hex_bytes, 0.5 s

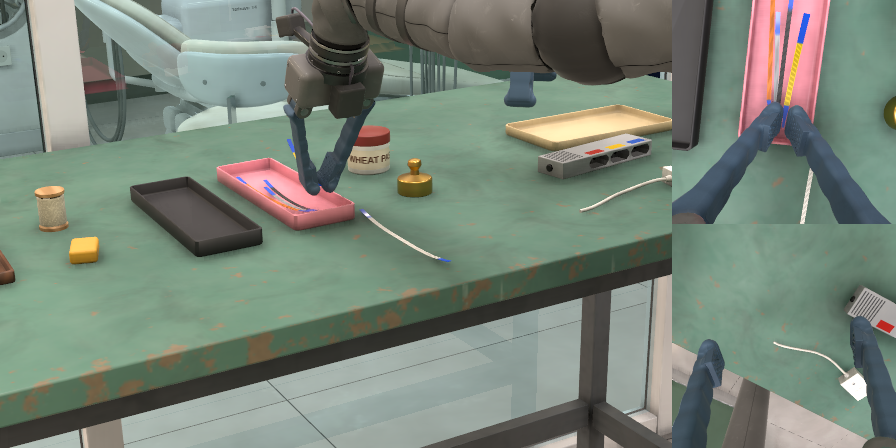R 218 284 1288, 0 100 0, 34 0 94, 124. L -34 380 1248, -17 93 33, 90 0 44, 4. Camera 429, -1 33 94, 100 4 0

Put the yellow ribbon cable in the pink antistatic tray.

8008008008008008000007B07FF8C28077F37D9E74
